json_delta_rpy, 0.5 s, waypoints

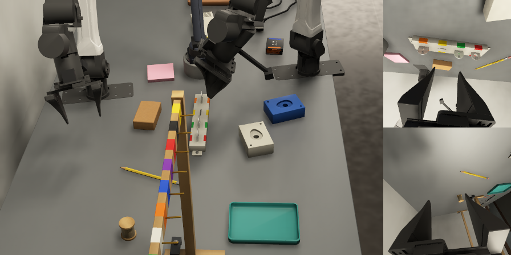R 329 -316 132, 53 12 -84, -8 99 9, 75. L 247 3 107, -9 -61 -79, 97 -23 7, 51. Camera 1536 -148 1046, -77 5 -63, 11 99 -5

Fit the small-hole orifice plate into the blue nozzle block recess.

{"left": {"position": {"x": -68.2, "y": -8.0, "z": -55.7}, "rotation": {"roll": 0.6, "pitch": 3.5, "yaw": 1.6}}}
